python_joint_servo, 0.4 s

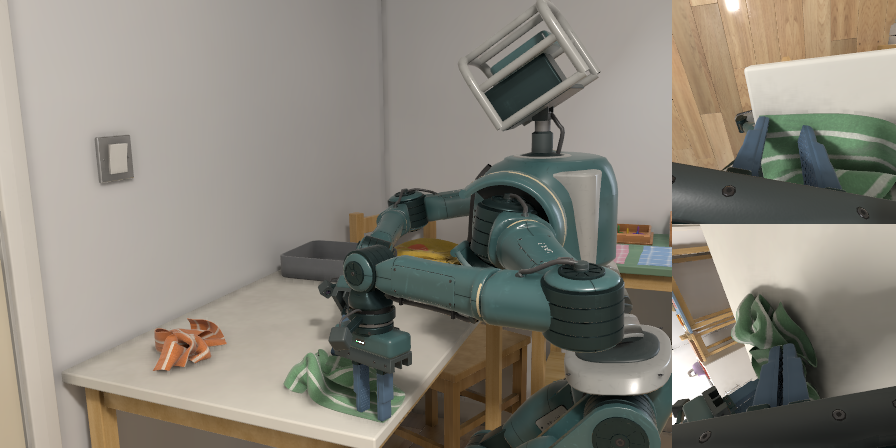R joints 82 -9 -97 91 -114 36 -69, 313 293 815, 1 77 -64, -1 -64 -77, 2. L joints 98 122 -102 141 -97 91 -91, 194 425 794, 0 1 -100, 94 -34 -1, 32. Torso joints 252. Base. Camera -162 1244 1237, 44 -88 -19, -90 -44 -4
right.servo_j([1.424, -0.154, -1.696, 1.597, -1.992, 0.629, -1.213])
right.gripper.move(0.002)
left.servo_j([1.718, 2.125, -1.781, 2.454, -1.696, 1.584, -1.585])
left.gripper.move(0.032)
torso.move(0.252)
base.move(0.000, 0.000, 0.000)

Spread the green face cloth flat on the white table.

right.servo_j([1.424, -0.154, -1.696, 1.596, -1.990, 0.629, -1.214])
right.gripper.move(0.000)
left.servo_j([1.716, 2.105, -1.788, 2.442, -1.691, 1.582, -1.577])
left.gripper.move(0.024)
